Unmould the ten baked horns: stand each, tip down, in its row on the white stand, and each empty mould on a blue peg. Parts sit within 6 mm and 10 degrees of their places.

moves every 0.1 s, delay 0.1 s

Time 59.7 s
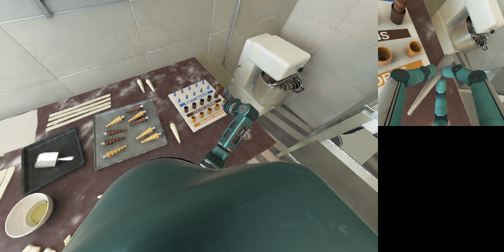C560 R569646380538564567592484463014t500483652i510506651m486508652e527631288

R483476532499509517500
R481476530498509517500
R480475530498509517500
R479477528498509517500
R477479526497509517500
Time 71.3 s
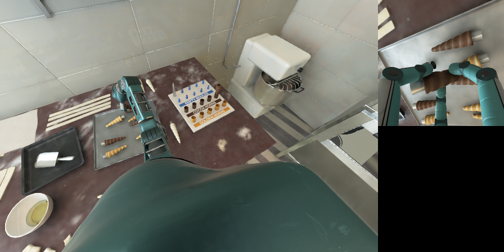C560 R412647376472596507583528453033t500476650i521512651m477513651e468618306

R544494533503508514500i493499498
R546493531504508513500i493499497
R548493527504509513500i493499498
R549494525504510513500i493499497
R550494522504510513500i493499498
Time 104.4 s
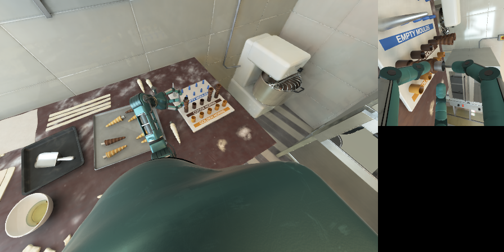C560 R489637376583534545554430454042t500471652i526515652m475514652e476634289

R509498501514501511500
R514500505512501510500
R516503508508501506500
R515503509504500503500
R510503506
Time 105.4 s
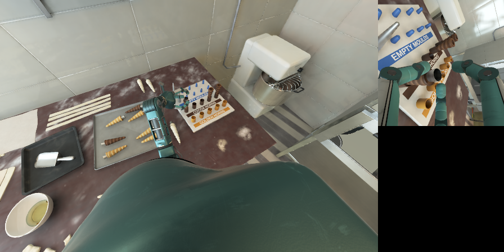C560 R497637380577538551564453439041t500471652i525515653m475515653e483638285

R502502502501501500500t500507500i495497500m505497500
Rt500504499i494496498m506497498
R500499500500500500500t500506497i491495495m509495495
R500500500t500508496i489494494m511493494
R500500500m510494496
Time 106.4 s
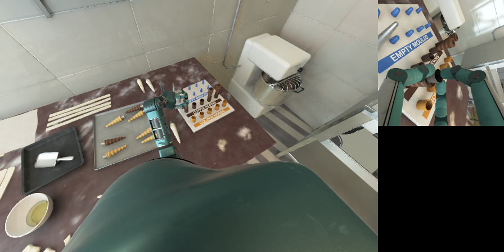C560 R498637380577538551563454438016t500480652i507504648m483510652e484638285

R500464500
R500455500
R498450500
R494453498499500501500
R481468494498501503500
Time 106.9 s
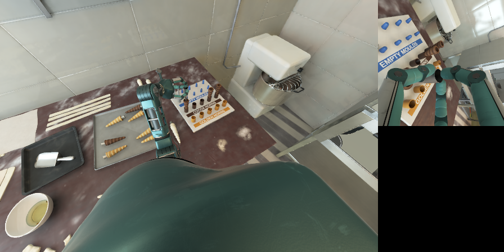C560 R497616380577538551564454438016t500480652i507504648m483510652e480633294

R468487490496501506500
R459504486495501507500
R455514484496500506500
R455519483496500506500
R456520483496500506500
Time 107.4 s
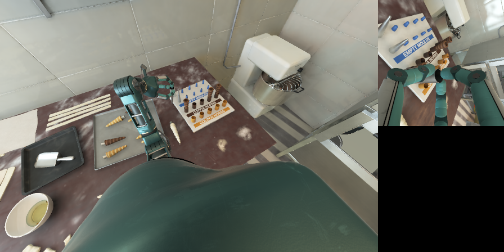C560 R478614373573549548568456441016t500480652i507504648m483510652e470627297

R456521483496500506500
R455521482496500507500
R456521482496500507500
R456521482496500506500
R456521482496499506500
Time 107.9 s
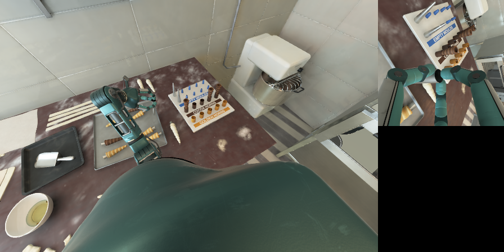C560 R454626364567560543573460444016t500480652i507504648m483510652e461627291

R457522481496499507500
R457523481496500507500
R459524482495500507500
R466525486495500507500
R474524490496500507500
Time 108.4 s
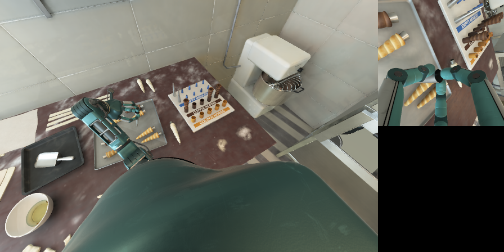C560 R430640353558572538577465447016t500480652i507504648m483510652e453626285

R486515494497500505500
R496505498
hold
hold
R500500500
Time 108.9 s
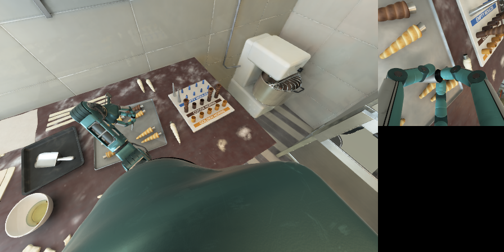C560 R426644352555575536579467448016t500480652i507504648m483510652e452626285

hold
R504503503499499501500m509493496
R511509507498499504500m509493496
R518515511496500507500m509493496
R521519514494500508500m509493495
R521522515494500509500m509493495
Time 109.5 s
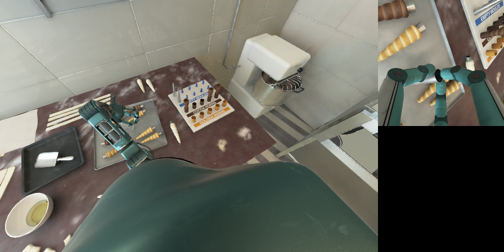C560 R430647354551579534581470450016t500480652i507504648m483510652e457628286

R520524513494500510500m509493495
R517526511493500510500m508493496
R514528509493500510500m508493496
R510526506495500509500m508493496
R507522504496500507500m508493496
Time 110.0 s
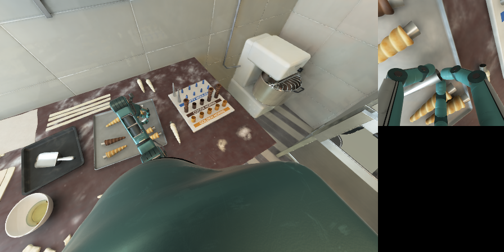C560 R439661361536591523585478453016t500480652i507504648m483510652e468631289

R503514502497500505500m508493496
R501506501m508493496
Rm508493496
Rm508493496
Rm508493496
Rt500504499m504496498
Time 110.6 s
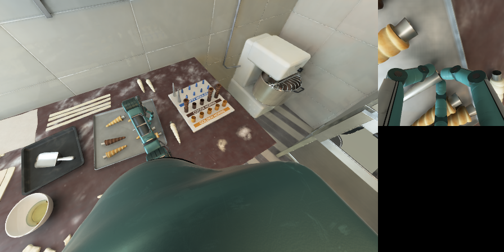C560 R440668362528594519587483453016t500480652i507504648m483510652e472633289

Rt500501500m501500500
Rt500499500i501501500m499500500
Rt500499499i502501500m499501500
Rt500498499i503502500m498501499
Rt500497500m498501500
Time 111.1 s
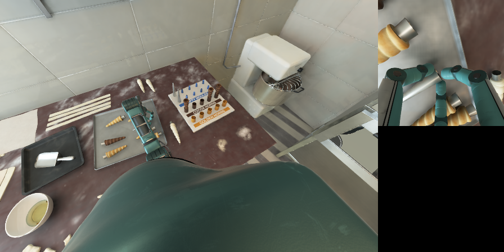C560 R440668362529594519587483453019t500478652i509505648m481511653e471633289

Rt500494501i510506503m495503500
Rt500496500i511506503m496502500
Rt500498500i510506503
Ri506504502
Ri504502502
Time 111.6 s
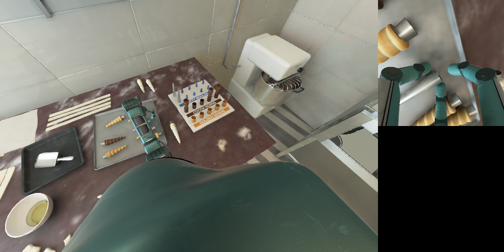C560 R440668362529594519587483453035t500473652i520512651m477513652e471633289

hold
hold
R495498496501500498500
R489496493502500496500t500504499i495497498m505497498
R487497492505500492500t500502500i498499500m501499500
R489499492508500489500t500501500i498499500m501499500
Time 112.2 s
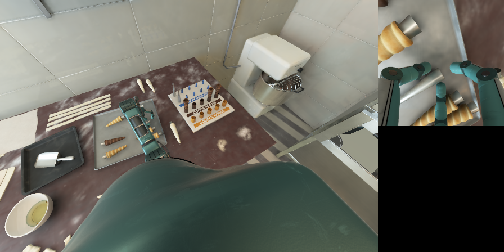C560 R438667360531593520586481453035t500473652i522513652m478513652e470633288

R491500493509500487500t500504499i495497499m505497499
R491500494509500486500t500501500i499500500m501500500
R491500494510500485500t500503499i496498498m504498498
R491501494510500485500t500499501i503502501m498501501
R491501494510500486500
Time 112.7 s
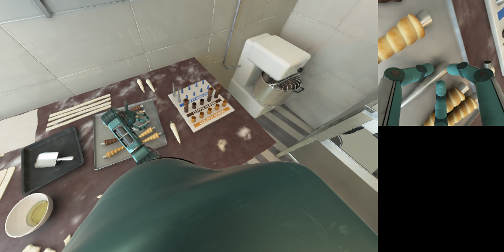C560 R434666357552578534580469449027t500477651i518510651m481511651e462633283

R491501494509500486500
R492501495509499486500
R493502496508499488500
R495505497505500492500
R497506498503500496500t500503500i498499500m502499500
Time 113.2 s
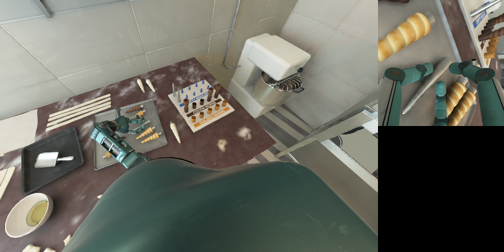C560 R430667354570555546571458443031t500476652i521512652m480512652e455630279

R499505499t500505500i496498500m503498500
R501503500t500505500
R501502500t500505500i496498500m503498500
R500502500t500504500i496498500m503498500
R500502500i496498500m503498501
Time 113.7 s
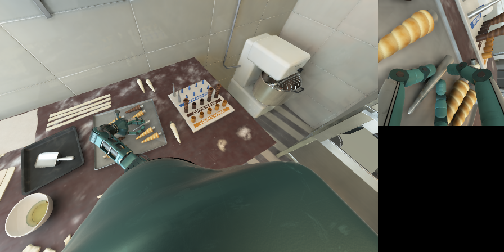C560 R429668354571552547570458442022t500482652i517510652m483510652e454630278

Ri499499499m501500500
Rt500504498i496497498m504498498
Rt500506497i494496496m507496496
hold
Rt500506497i496498498m507496497
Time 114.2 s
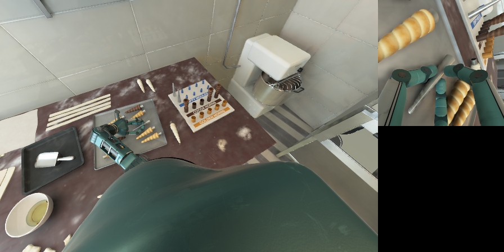C560 R429668354571552547570457442014t500484652i511507650m485508652e454630278

R500499501
R500491501500500501500
R501482503500501502500t500505498i501500501m506497497
R502478510499502507500t500502499i503502502m503498498
R502479517498503512500m503498499
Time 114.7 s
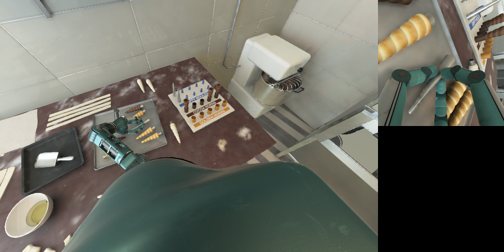C560 R430665354570553547570458442011t500485652i508505649m485509652e455630278

R504482525498504515500
R506485531497505516500
R507486534497505517500
R509485536498505518500
R512485536498505518500
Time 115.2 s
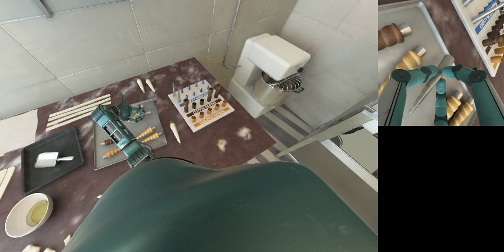C560 R431656368557573539575475438014t500484652i510506650m485509652e457626289

R515486536497505518500
R518486536497505518500
R521485536498505518500
R523485535499505518500
R525484533499505517500
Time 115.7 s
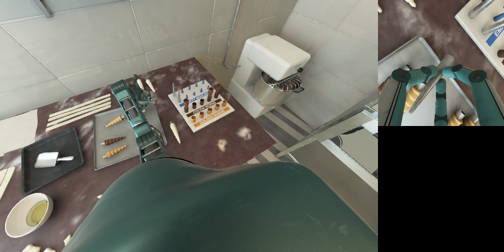C560 R440648389530591530572499431013t500484652i510506650m485509652e467618306

R527481532499505517500
R529477532500504518500
R531474531501504518500
R534471528502505518500
R536469525502505517500
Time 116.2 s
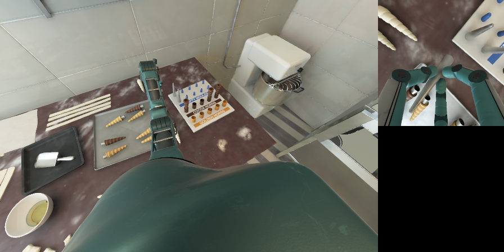C560 R455637406502596528563521425013t500484652i510506650m485508652e481609318

R538470522502505517500
R542475517501506517500
R546483513499507516500
R547498506497507516500
R546511500495506516500
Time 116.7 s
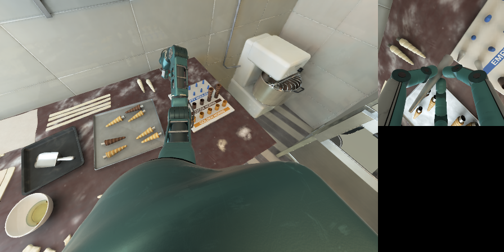C560 R474624415478593531546538420013t500485652i510506650m486508652e496604323

R542524495493506515500t500502500m504498498
R538529492492507515500
R532532489491507515500
R527531489490506514500t500502499m501500499
R521527490491505512500t500503499i499499500m501499500
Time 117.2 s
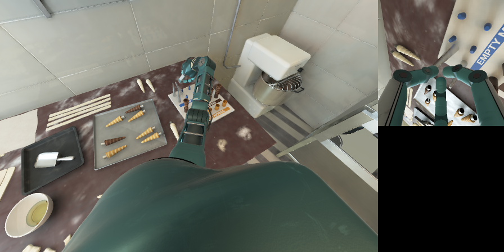C560 R496637412453585522523536409009t500486652i510506650m489506650e514606319

R515521492493505510500t500499501i502501502m497501502
R509513495496503506500t500501500i498499500m502499500
R503504498t500497502i503501502m498501502
R500499500500500500500t500497501
hold
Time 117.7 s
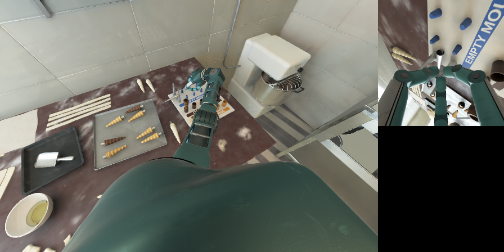C560 R501645409444581518514530406009t500487652i511506651m489506651e518606319

Rt500499500
hold
hold
R497497504502499495500t500495500i504503500m496503500
R493494508504498489500t500494500i506503500m494503500
R490491511505497485500
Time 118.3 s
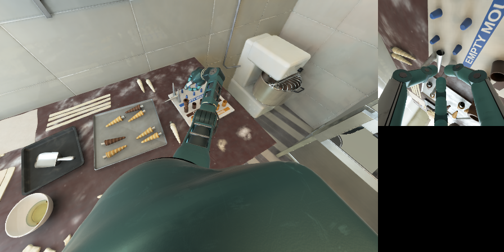C560 R501644409446582518515531406016t500483653i514508653m486508653e517606319

R489490512506497483500
R488489513506497483500t500499500
R487490513506497483500
R487489512506497483500
R485488511506497482500
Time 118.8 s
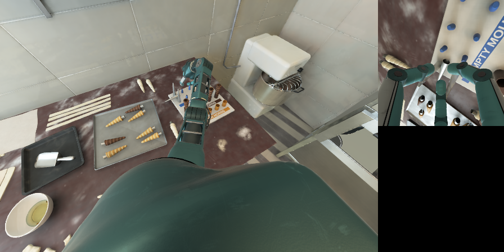C560 R496639416471592525530533411026t500478653i519511653m481511653e508604322

R484488511507497482500
R482489510507497483500
R480490508506497483500
R478490506505496483500
R476492504505496482500
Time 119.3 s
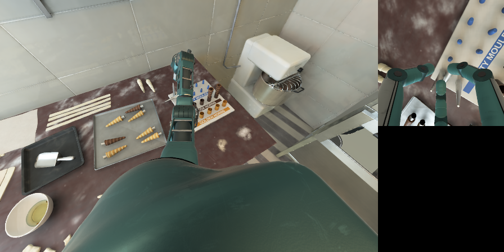C560 R488634422499594535545531416027t500478653i519511653m481511653e496603323

R475494502505496482500
R474498499504495483500
R474502496502495483500
R474508492501495482500
R475513489500495482500
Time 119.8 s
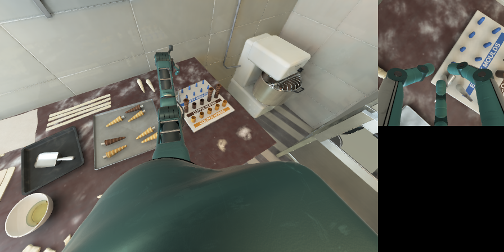C560 R475631422526587543561520423027t500478653i519511653m481511653e483603322

R477517485499495482500
R480518483499495482500
R486521482498496482500
R491523482497497482500
R499527483496497482500
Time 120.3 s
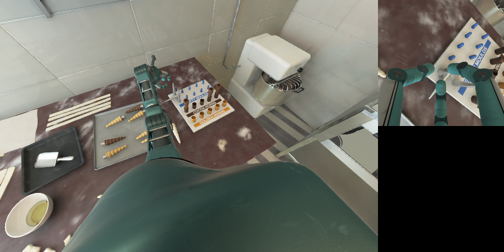C560 R465641414551573545570494429027t500478653i519511653m481511653e470610314

R505529484495497483500
R511529488495497483500
R514529491495497483500
R514526495495497484500
R512520497496498487500
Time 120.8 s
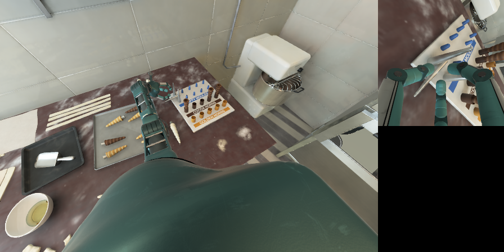C560 R469654407569559543568468434027t500478653i519511653m481511653e468613311

R507510499498499493500
R502504500
hold
hold
R502507501
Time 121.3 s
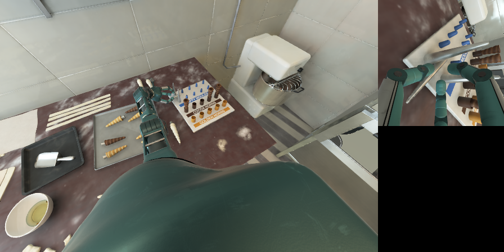C560 R472660407575551542565457437027t500478653i519511653m481511653e468611312

R504513502
R504514502
R502511501500499500500t500503500i497498500m503498500
R501507500t500505500i495497500m505497500
R500503500500500500500t500505500
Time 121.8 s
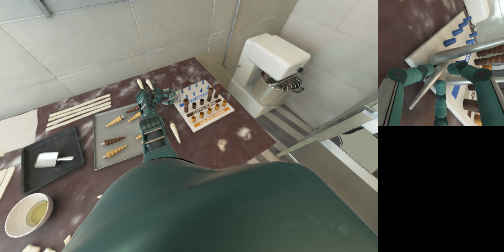C560 R474665407574552542565457437025t500479653i518510653m482510653e468609314

Rt500502499i497498499m503499499
R500501500t500504498i495497497m505497497
Rt500503499i496498498
Rt500503499m504498498
hold
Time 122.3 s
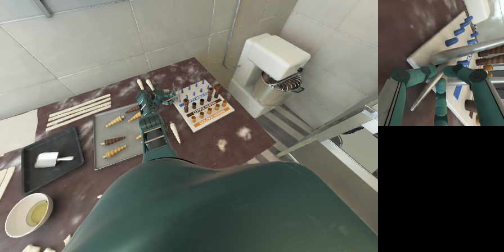C560 R474666407574552542565457437014t500484652i511506651m486508652e467608314

Rm503498499
hold
hold
R500498499
R500495498
